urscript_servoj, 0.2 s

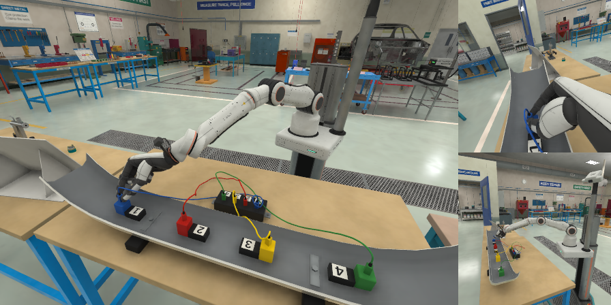R joints 9 68 44 126 -39 -29, 996 -248 111, 73 1 -68, 2 -100 1, 0, tips 22 52 176, 23 82 178, 10 64 88, -15 61 79, -31 60 72. Torso joints 564. Base. Camera 1200 372 580, -68 -55 -48, -63 77 2
servoj([0.1592, 1.1886, 0.7643, 2.1954, -0.6753, -0.5011])
rq_move(255)
set_thumb([0.022, 0.052, 0.176])
set_index([0.023, 0.082, 0.178])
set_middle([0.010, 0.064, 0.088])
set_ring([-0.015, 0.061, 0.079])
set_little([-0.031, 0.060, 0.072])
set_torso([0.564])
set_base([0.000, 0.000, 0.0000])

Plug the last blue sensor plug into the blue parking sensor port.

servoj([0.1561, 1.2116, 0.7582, 2.1788, -0.6721, -0.4808])
set_thumb([0.024, 0.069, 0.171])
set_index([0.026, 0.065, 0.172])
set_middle([0.010, 0.064, 0.089])
set_ring([-0.014, 0.062, 0.079])
set_little([-0.030, 0.059, 0.072])
set_base([0.000, 0.000, 0.0004])
